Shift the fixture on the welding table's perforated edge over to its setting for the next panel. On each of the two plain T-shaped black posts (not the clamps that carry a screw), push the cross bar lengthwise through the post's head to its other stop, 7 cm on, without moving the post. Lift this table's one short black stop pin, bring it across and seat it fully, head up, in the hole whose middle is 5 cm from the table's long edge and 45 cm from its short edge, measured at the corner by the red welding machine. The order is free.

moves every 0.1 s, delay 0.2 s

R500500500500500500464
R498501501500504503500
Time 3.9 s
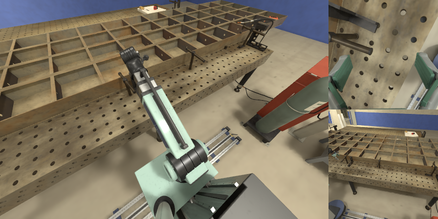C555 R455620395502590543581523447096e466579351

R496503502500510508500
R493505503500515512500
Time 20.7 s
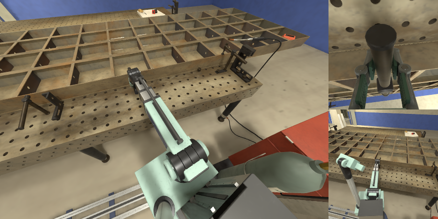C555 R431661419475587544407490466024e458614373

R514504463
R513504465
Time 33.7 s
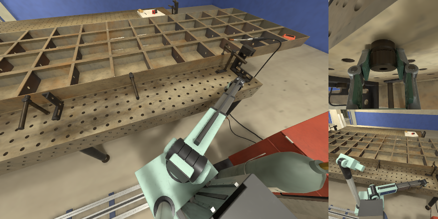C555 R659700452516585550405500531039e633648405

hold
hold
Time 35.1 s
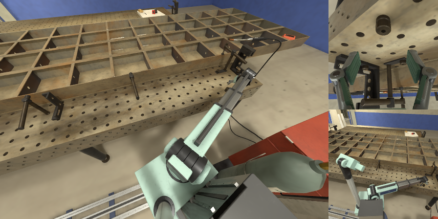C555 R654670437516585550405500531074e628622390

hold
hold
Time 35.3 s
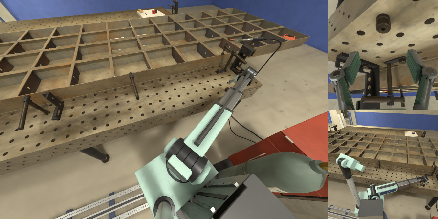C555 R654668436516585550405500531074e627620389

hold
hold
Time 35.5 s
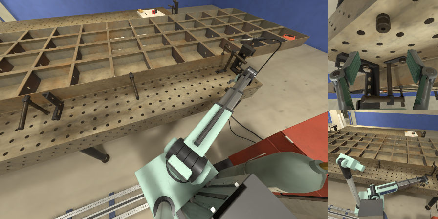C555 R654668436516585550405500531074e627620389

hold
hold
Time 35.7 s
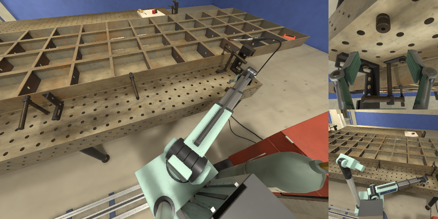C555 R653668436516585550405500531074e627620389

hold
hold
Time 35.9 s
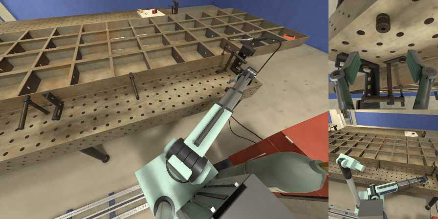C555 R653668436516585550405500531074e627620389

hold
hold
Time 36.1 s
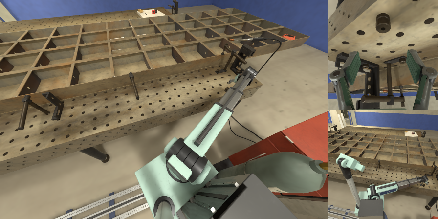C555 R653668436516585550405500531074e627620389

hold
hold
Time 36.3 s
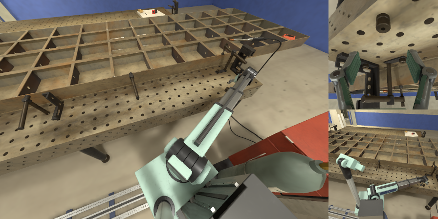C555 R653668436516585550405500531074e627620389

hold
hold
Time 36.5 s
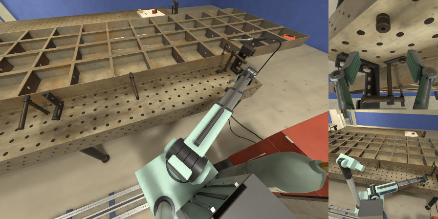C555 R653668436516585550405500531074e627620389

hold
hold
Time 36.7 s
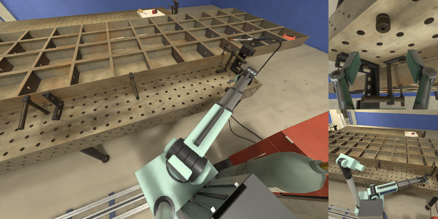C555 R653668436516585550405500531074e627620389

done
